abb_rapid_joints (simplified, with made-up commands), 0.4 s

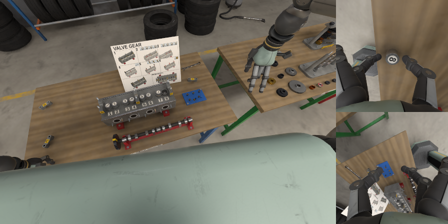R joints 122 65 -128 100 -80 12 -49, 491 -441 315, -1 0 -100, -99 17 1, 42, tips 0 -31 145, 23 103 129, 0 29 147, -23 102 129. L joints 75 94 -130 94 -34 -2 -82, 228 605 29, 0 0 -100, 99 16 0, 48, tips 0 33 145, 23 -102 130, 0 -32 146, -23 -102 130. Torso joints 857. Base. Camera 115 -7 783, 44 -6 -90, -13 -99 0
T_ROB_R: MoveAbsJ [122.1,64.5,-127.6,99.6,-80.0,11.8,-48.7], v10, fine, tool0;
T_ROB_R: g_MoveTo 41.8;
T_ROB_R: Set_thumb [0.0,-30.6,145.0];
T_ROB_R: Set_index [23.0,102.5,129.0];
T_ROB_R: Set_middle [0.0,28.9,146.7];
T_ROB_R: Set_ring [-23.0,102.5,129.0];
T_ROB_L: MoveAbsJ [75.0,93.6,-130.5,94.1,-34.4,-2.3,-81.8], v10, fine, tool0;
T_ROB_L: g_MoveTo 47.9;
T_ROB_L: Set_thumb [0.0,33.4,144.6];
T_ROB_L: Set_index [23.0,-102.1,129.5];
T_ROB_L: Set_middle [0.0,-32.2,146.2];
T_ROB_L: Set_ring [-23.0,-102.3,129.5];
Set_torso [857.4];
Set_base [0.0,0.0,0.0];

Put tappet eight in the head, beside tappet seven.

T_ROB_R: g_MoveTo 42.1;
T_ROB_R: Set_thumb [0.0,-31.5,144.9];
T_ROB_R: Set_index [23.0,102.3,129.0];
T_ROB_R: Set_middle [0.0,29.2,146.7];
T_ROB_R: Set_ring [-23.0,102.3,129.0];
T_ROB_L: MoveAbsJ [75.0,93.6,-130.4,94.1,-34.5,-2.3,-81.7], v10, fine, tool0;
T_ROB_L: g_MoveTo 32.6;
T_ROB_L: Set_thumb [0.0,29.3,144.7];
T_ROB_L: Set_index [23.0,-102.4,129.3];
T_ROB_L: Set_middle [0.0,-26.6,146.2];
T_ROB_L: Set_ring [-23.0,-101.6,129.9];
Set_base [0.0,-0.1,0.0];
